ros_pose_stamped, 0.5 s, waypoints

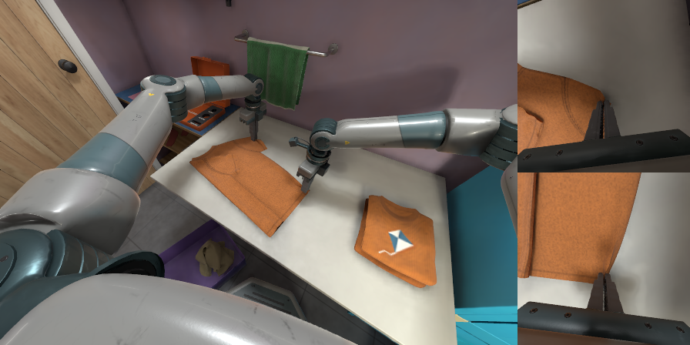R 550 -31 15, 0 0 -100, 91 -41 0, 4. L 779 259 14, 1 0 -100, 91 -41 1, 4. Base. Head 18 50. Camera 129 24 572, 61 20 -77, 31 -95 0
right_pose: {position: {x: 0.5495, y: -0.0308, z: 0.0145}, orientation: {x: 0.840, y: 0.543, z: 0.001, w: 0.001}}
right_gripper: {position: 0.0039}
left_pose: {position: {x: 0.7787, y: 0.2590, z: 0.0145}, orientation: {x: 0.839, y: 0.545, z: 0.003, w: 0.003}}
left_gripper: {position: 0.0038}
base: {forward: 0.0000, left: 0.0000, turn_left: 0.000}
head: {pan: 0.312, tilt: 0.874}

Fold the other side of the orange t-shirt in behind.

right_pose: {position: {x: 0.5473, y: -0.0297, z: 0.0173}, orientation: {x: 0.839, y: 0.544, z: 0.013, w: 0.024}}
right_gripper: {position: 0.0033}
left_pose: {position: {x: 0.7741, y: 0.2617, z: 0.0320}, orientation: {x: 0.840, y: 0.542, z: 0.013, w: 0.020}}
left_gripper: {position: 0.0036}
base: {forward: 0.0001, left: 0.0000, turn_left: 0.000}
